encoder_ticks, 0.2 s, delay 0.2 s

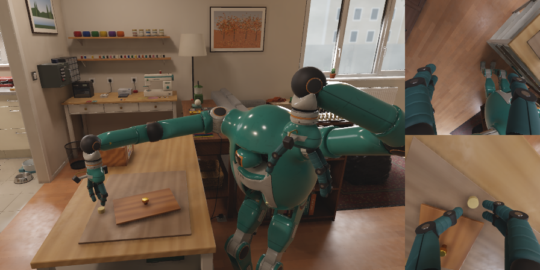R joints 94 53 -48 47 -106 98 -78, 658 -351 68, 1 1 -100, 1 -100 -1, 35, tips 0 -26 145, 12 26 147, -12 26 147. L joints 131 90 -71 99 -62 115 -45, 425 325 335, 0 0 -100, 0 -100 0, 126, tips 0 75 145, 12 -74 147, -12 -74 147. Torso joints 413. Base. Camera 999 572 662, -66 -67 -34, -71 71 -1
3115,2647,1499,2583,841,3158,1156,35,0,-26,145,12,26,147,-12,26,147,3537,3074,1240,3178,1337,3354,1539,126,0,75,145,12,-74,147,-12,-74,147,413,0,0,2048

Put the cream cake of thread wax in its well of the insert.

3076,2640,1494,2588,840,3116,1158,35,0,-27,145,12,26,147,-12,27,146,3538,3074,1240,3178,1338,3354,1539,126,0,75,145,12,-74,147,-12,-74,147,413,0,0,2048
